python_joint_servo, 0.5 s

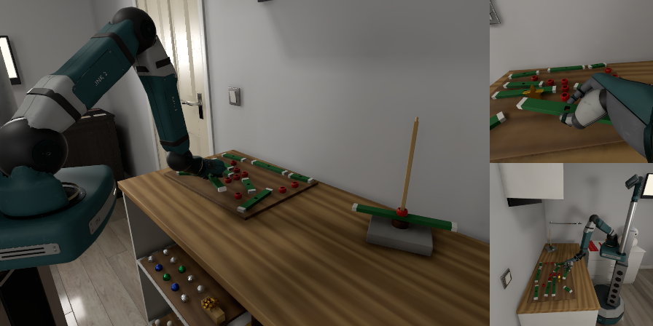R joints -50 47 123 -46 57, 393 455 885, -8 69 -72, 99 14 2, 11, tips 15 29 124, 15 66 125, 7 44 67. Torso joints 678. Base. Camera 364 -595 1322, 13 93 -35, 99 -16 -4
arm.servo_j([-0.874, 0.824, 2.144, -0.802, 1.000])
arm.gripper.move(0.011)
arm.move_thumb(0.015, 0.029, 0.124)
arm.move_index(0.015, 0.066, 0.125)
arm.move_middle(0.007, 0.044, 0.067)
torso.move(0.678)
base.move(0.000, 0.000, 0.000)

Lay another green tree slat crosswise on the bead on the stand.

arm.servo_j([-0.691, 0.622, 2.270, -0.743, 0.997])
arm.gripper.move(0.000)
arm.move_thumb(0.016, 0.042, 0.121)
arm.move_index(0.017, 0.053, 0.121)
arm.move_middle(0.007, 0.045, 0.063)
